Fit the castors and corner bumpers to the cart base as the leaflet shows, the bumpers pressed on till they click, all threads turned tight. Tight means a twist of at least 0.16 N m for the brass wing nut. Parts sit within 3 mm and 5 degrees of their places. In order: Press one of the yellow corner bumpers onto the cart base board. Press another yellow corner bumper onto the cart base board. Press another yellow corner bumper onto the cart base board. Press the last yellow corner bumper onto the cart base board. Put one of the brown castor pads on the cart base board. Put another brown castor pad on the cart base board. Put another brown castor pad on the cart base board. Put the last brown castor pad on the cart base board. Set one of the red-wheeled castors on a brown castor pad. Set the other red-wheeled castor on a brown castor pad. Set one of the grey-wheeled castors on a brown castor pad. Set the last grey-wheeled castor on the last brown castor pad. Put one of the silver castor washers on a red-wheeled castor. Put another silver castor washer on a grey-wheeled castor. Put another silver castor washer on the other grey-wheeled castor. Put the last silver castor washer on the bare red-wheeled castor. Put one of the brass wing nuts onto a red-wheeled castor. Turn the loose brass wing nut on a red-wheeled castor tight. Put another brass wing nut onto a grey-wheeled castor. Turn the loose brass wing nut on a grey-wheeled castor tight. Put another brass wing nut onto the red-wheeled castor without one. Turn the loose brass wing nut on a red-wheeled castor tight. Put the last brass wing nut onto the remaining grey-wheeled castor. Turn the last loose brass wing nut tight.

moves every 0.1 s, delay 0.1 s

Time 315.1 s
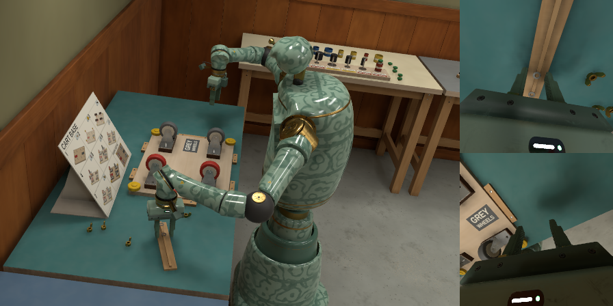C531 R508733755500600499535501593052e564690800 L475767561500600500404500473035e543712537

L500499500500500500465
hold
hold
hold
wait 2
L501488501
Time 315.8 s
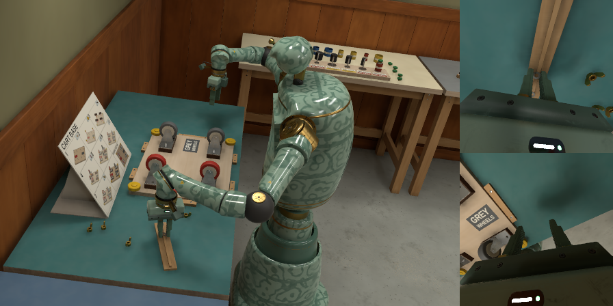C531 R508733755500600499535501593052e564690800 L475767561500600500404500473014e543712537

L502476504
L505473513
L509477527
L513483543
L516489556
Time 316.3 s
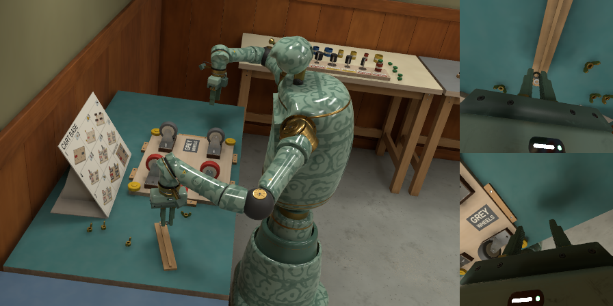C531 R508733755500600499535501593052e564690800 L477757567500600500404500473014e542708536

L515494563
L513496564
L510496564
L508495565
L505495565
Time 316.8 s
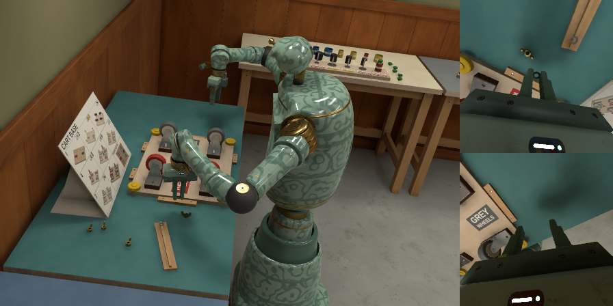C531 R508733755500600500535501593052e564690800 L483754599500600499404500473014e529710545

L502496565e465505543
L499496564e467504548
L496496565e469501552
L492496564e473498555
L490496563e478498557
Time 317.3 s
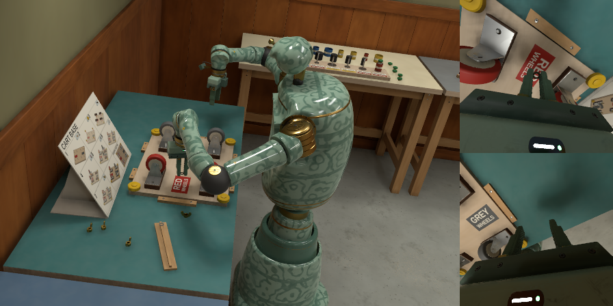C531 R508733755500600500535501593052e564690800 L482752633500600499404500473014e510711569

L487496563e484498560
L484496562
L480496561
L478497561
L475498560
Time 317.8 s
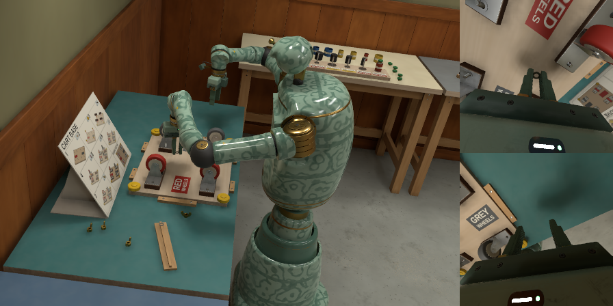C531 R508733755500600500535501593052e564689800 L472750670501600499404501473014e501707609

L474500556
L480507543502500501500
L485513529
L491514513
L495511504
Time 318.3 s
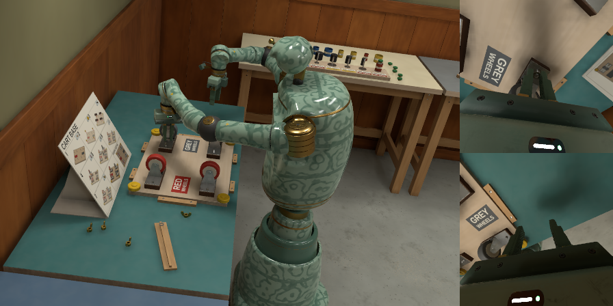C531 R508733755500600499535501593052e564689800 L462752692501600500404501473014e506703635

L498507499
hold
hold
hold
hold
hold
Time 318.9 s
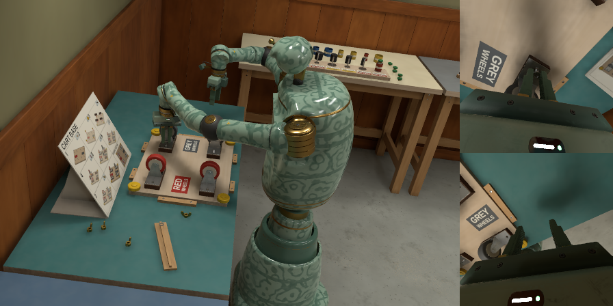C531 R508733755500600499535501593052e564689800 L460755693500600501404500473014e507704637

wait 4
L501500499
L501502499
L500504499
L500505501
L500504502
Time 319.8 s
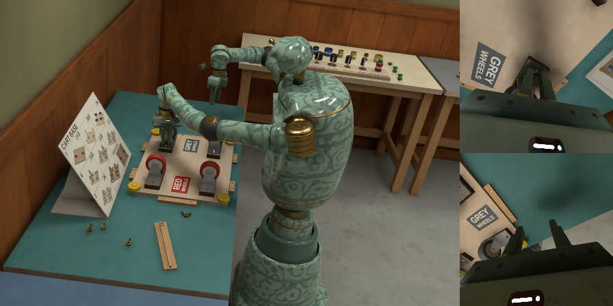C531 R508733755500600499535501593052e564689800 L460756692500600501404500473014e507704637

L500504501
L500503500
L501503499
hold
hold
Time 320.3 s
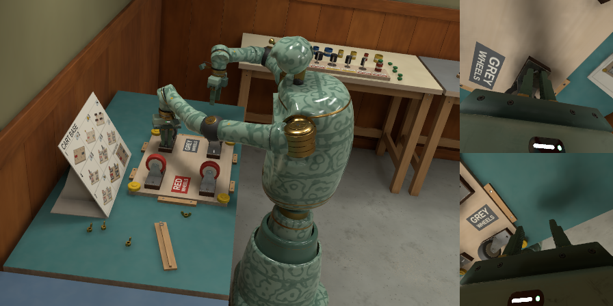C531 R508733755500600499535501593052e564689800 L460758693500600500404500473014e508705638

hold
hold
L500499500
L500501500
L500505500
L500506500500500500514
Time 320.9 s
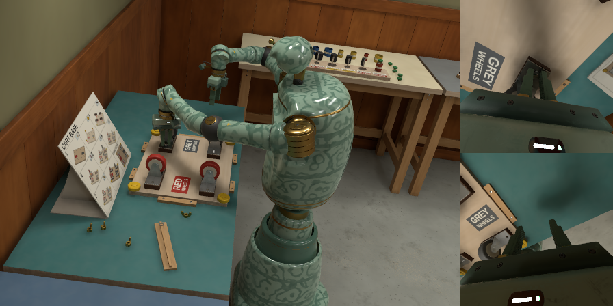C531 R508733755500600499535501593052e564689800 L460759693500600501404500473014e508705638

hold
L501500500
hold
hold
hold
L500487500
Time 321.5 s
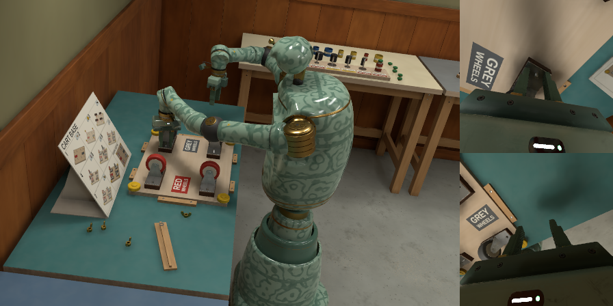C531 R508733755500600499535501593052e564689800 L460760693500600500404500473028e508706638

L501474498
L505470491
L510476482
L516485467
L522495452499500500503
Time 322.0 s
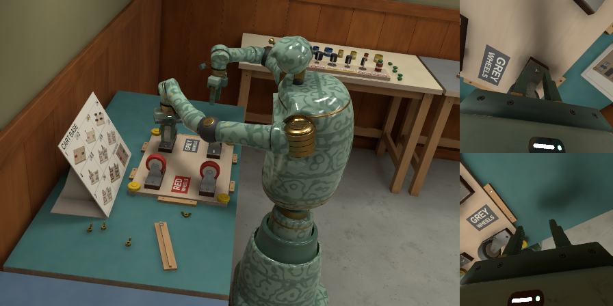C531 R508733755500600499535501593052e564689800 L463748688500600501404500473028e503706625

L526502441
L526505437499501499503
L522507437
L519508436
L515507435e515508437
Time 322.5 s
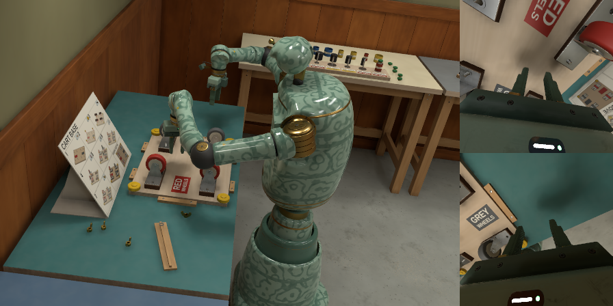C531 R508733755500600499535501593052e564690800 L475750661499600500403499474032e502710595

L512507434500499499503e521509439
L508507434e525507443
L504508433499500499500e528504446
L499508433e531502451
L496507433e533501456
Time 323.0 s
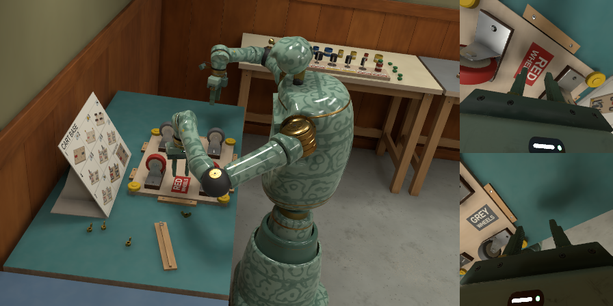C531 R508733755500600499536501593052e564690800 L481753627499600501404499474035e514714564

L492507434e533500462
L489507434e531499468
L485507436
L483507439
L484505449
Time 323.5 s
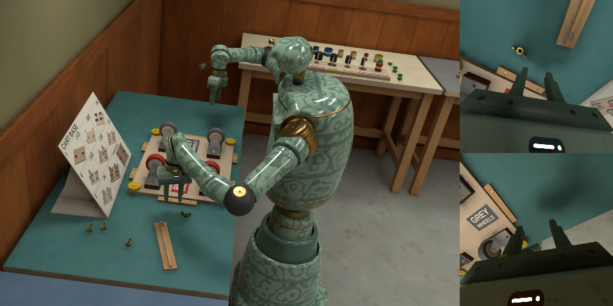C531 R508733755500600499535501593052e564690800 L477757592500600501404500474035e531714545

L487503462
L491502477
L495502488
L498501495
hold
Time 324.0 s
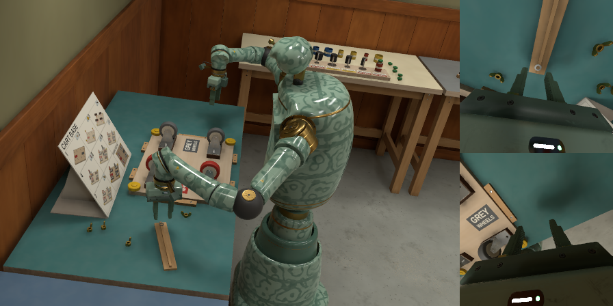C531 R508733755500600499536501593052e564690800 L472759574500600500404500474035e536713541

hold
hold
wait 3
L500509500
L500517500
L501518500
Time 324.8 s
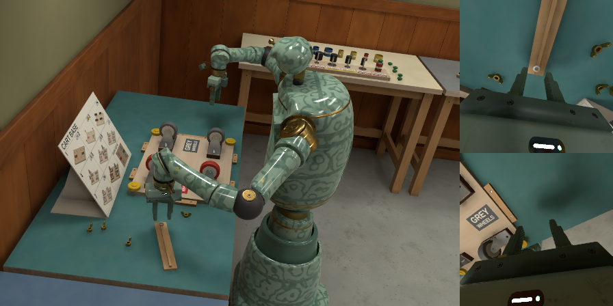C531 R508733755500600499535501593052e564690800 L471761573500600500404500474035e536714542

L501513500
L500507500
L500502500
hold
L501500500500500500465
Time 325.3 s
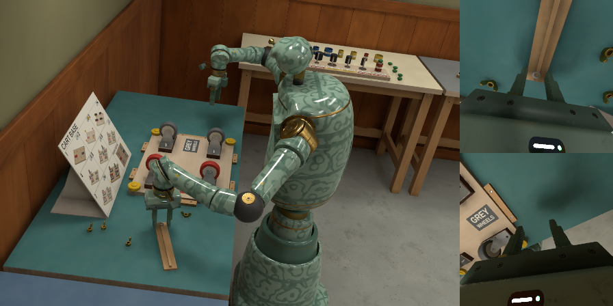C531 R508733755500600499535501593052e564690800 L471767573500600500404500474035e537717542

hold
hold
hold
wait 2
L500487501
L500475504
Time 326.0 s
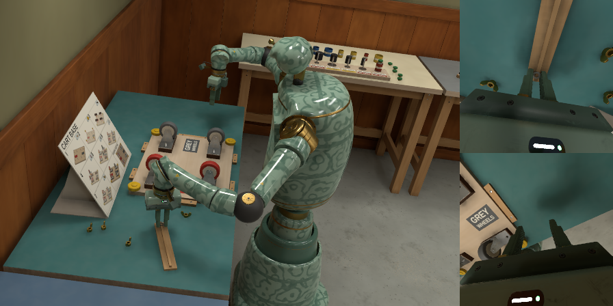C531 R508733755500600499535501593052e564690800 L471767573500600500404500474014e537717542

L498468514500499500500
L496466527500498500500
L494467542500496500500
L494470551500495499500
L493473555500495499500
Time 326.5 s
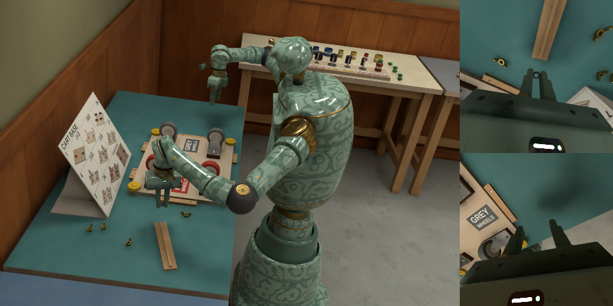C531 R508733755500600500535501593052e564690800 L469750587500600500405500469014e525709548

L493475556500495500500e468488532
L493475556500495500500e469487535
L493475556501495500500
L493477557501494500500
L493480559500494500500
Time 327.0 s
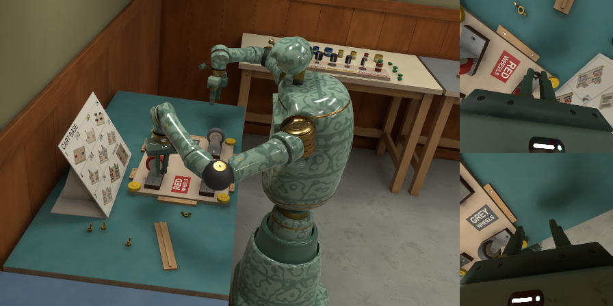C531 R508733755500600500535501593052e564690800 L465738614501600500408500462014e511702562

L493486559500495501500
L493494558501495501500e484495549
L494506551501495500500e489505546
L495518541501496500500
L497532528501497501500
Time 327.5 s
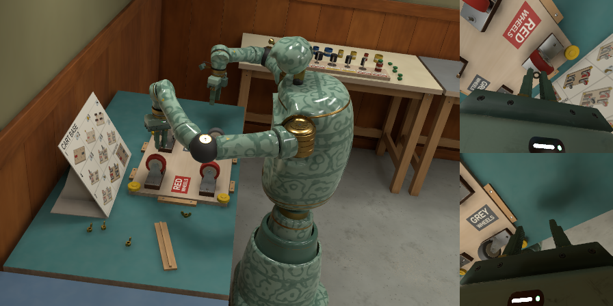C531 R508733755500600500535501593052e564690800 L460734646501600500412501452014e500698591

L498541518
L499541508
L500534502
L500522500
L501513499
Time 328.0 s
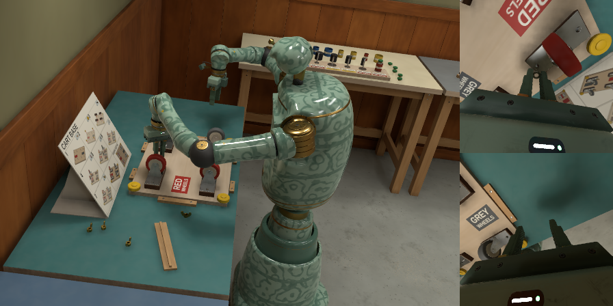C531 R508733755500600499535501593052e564690800 L458751653500600500413500450014e501708596

L501505499
hold
hold
hold
L500500500
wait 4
L501500499
L500501498
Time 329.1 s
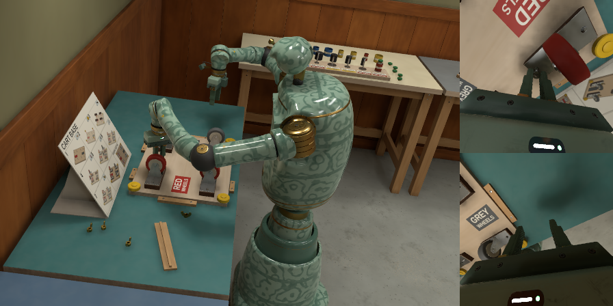C531 R508733755500600499535501593052e564690800 L458755653500600500413500450014e502711596

L500503499
L500505500
L500505501
L500504501
L500504501
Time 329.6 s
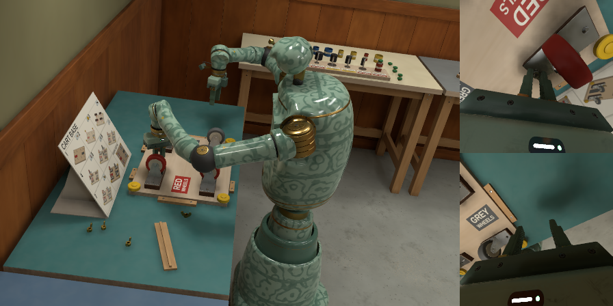C531 R508733755500600499535501593052e564690800 L458757652500600500413500450014e502712596

L500503500
hold
hold
L501504500
L501507500500500500514
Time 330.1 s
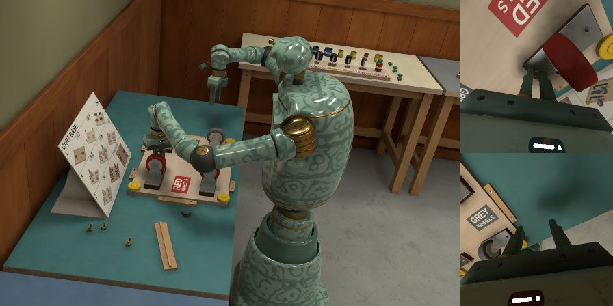C531 R508733755500600499535501593052e564690800 L458759653500600500413500450014e502713596

hold
L500501500
hold
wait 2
L500486499
L500470499
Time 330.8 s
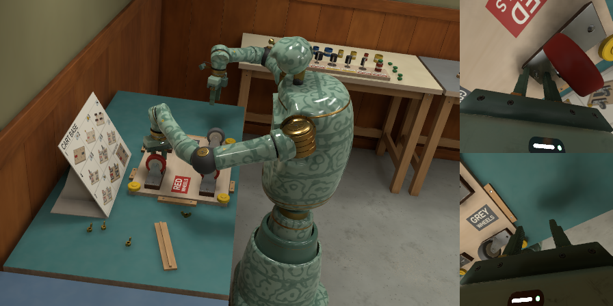C531 R508733755500600499535501593052e564690800 L458760653500600500413500450028e503714596

L500454499e493474499
L500446497e493468499
L499450489500502500500
L498462479499504500500
L496477464499507499500
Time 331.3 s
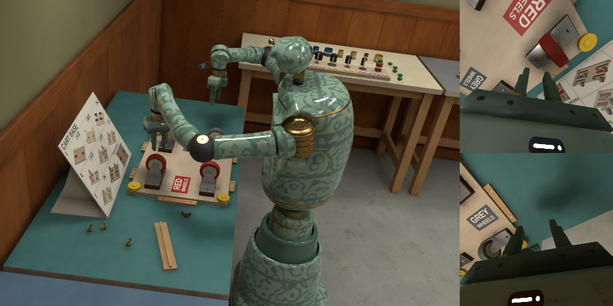C531 R508733755500600499535501593052e564690800 L458737651500600500413500451028e500700594

L494489452500509499504
L493502443501511500500
L493511439500512500504e514518461
L492516439499512500500
L492520439499511500503
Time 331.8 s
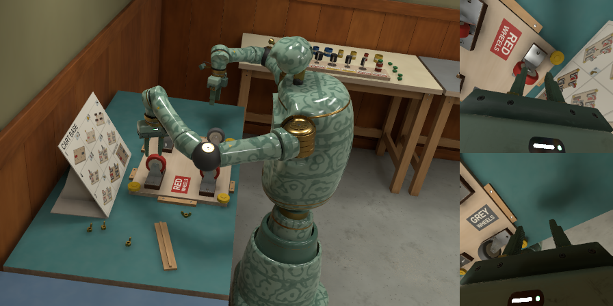C531 R508733755500600499535501593052e564690800 L455733625500600501406500467036e504700576

L493521440500511500500
L493521439500512500500
L493521439500512500500e518520479
L493521439499511500500e517520484
L493521439499511501500
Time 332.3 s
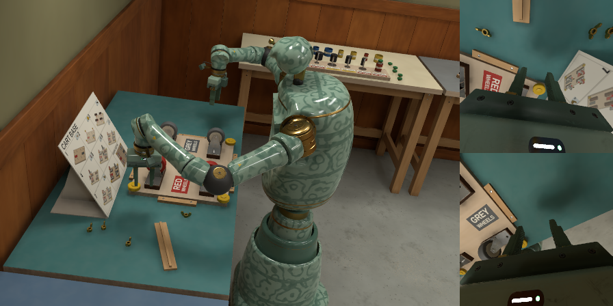C531 R508733755500600499536501593052e564690800 L452746590501600501401501490039e516712560

L493521439500512501500
L493521440500512501500
L493520442499511500500
L494516453499509500500
L495512466499507501500
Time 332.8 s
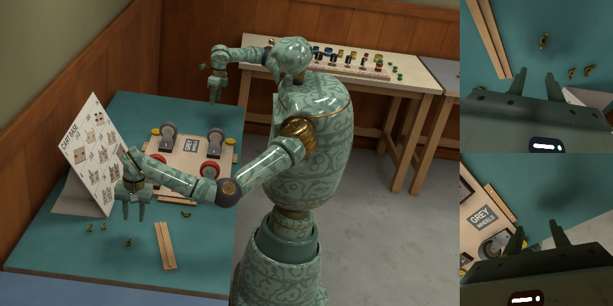C531 R508733755500600499535501593052e564690800 L450756561501600501400501509039e520716557

L497508479499505501500
L498504488
L499501495
hold
hold
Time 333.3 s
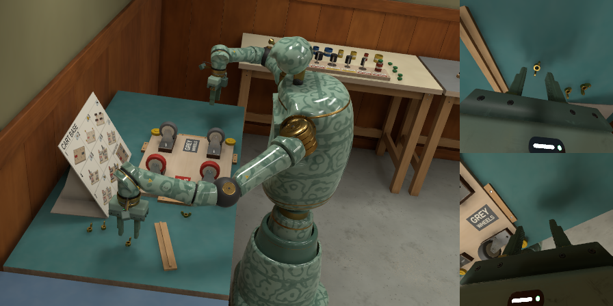C531 R508733755500600499535501593052e564690800 L449760549501600500401501516039e520716557

hold
hold
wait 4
L500508501500505500500
L500516501500509500500
L501521501500507500500
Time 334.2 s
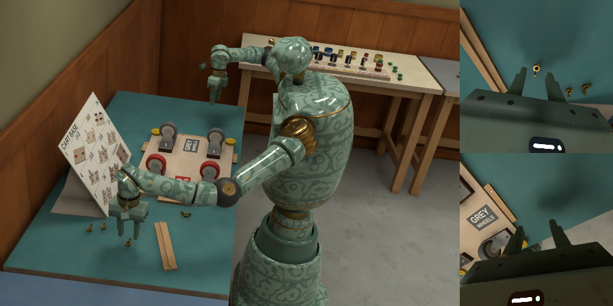C531 R508733755500600499535501593052e564690800 L448763550500600500403500523039e520717558

L501520500
L501515500
L500509500
L500504500
L500502500500500500503
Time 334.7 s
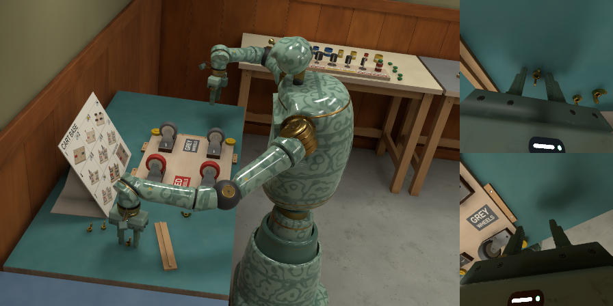C531 R508733755500600499535501593052e564690800 L448769550500600500403500525038e520719558

hold
hold
hold
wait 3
L500502500500500500460
hold
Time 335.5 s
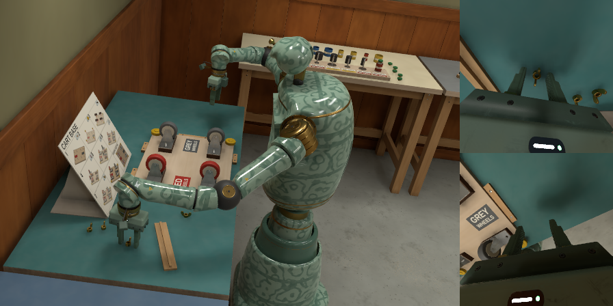C531 R508733755500600499535501593052e564690800 L449769550500600500403500525041e520719558

hold
hold
L500496500
L501484500
L502473506500497500500
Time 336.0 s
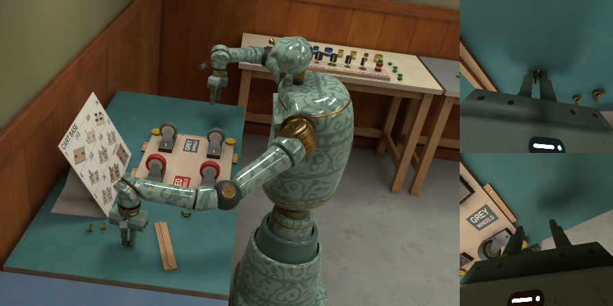C531 R508733755500600499536501593052e564690800 L448768550500600500403500525015e520719558

L506469516500493500500
L511472530500486500500
L517477544501480499500
L522481553501476499500
L525484556501474499500
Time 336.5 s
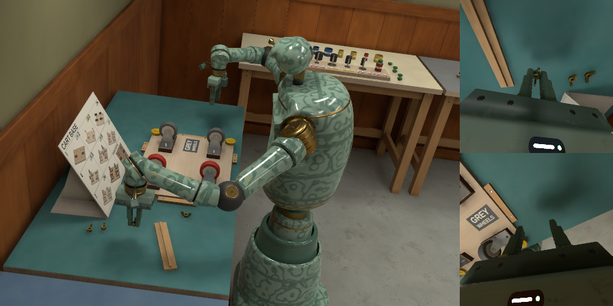C531 R508733755500600499535501593052e564690800 L452755562499600499400499506015e523717554

L527485556501473499500
L528486555501473499500
L529486555501474499500
L531485555501474499500
L533485554501473499500
